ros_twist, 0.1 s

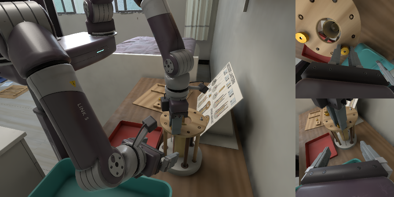R 508 -110 225, 5 82 -57, 100 -7 -1, 94. L 509 5 223, 0 0 -100, 59 -81 0, 27. Base. Camera 666 -402 598, -46 72 -52, 86 51 -4

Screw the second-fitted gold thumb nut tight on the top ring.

right_twist: {linear: {x: 0.000, y: 0.000, z: 0.000}, angular: {x: 0.00, y: 0.00, z: 0.00}}
right_gripper: {position: 0.094}
left_twist: {linear: {x: 0.000, y: 0.000, z: 0.000}, angular: {x: 0.00, y: 0.00, z: 0.00}}
left_gripper: {position: 0.041}
cmd_vel: {linear: {x: 0.000, y: 0.000}, angular: {z: 0.00}}
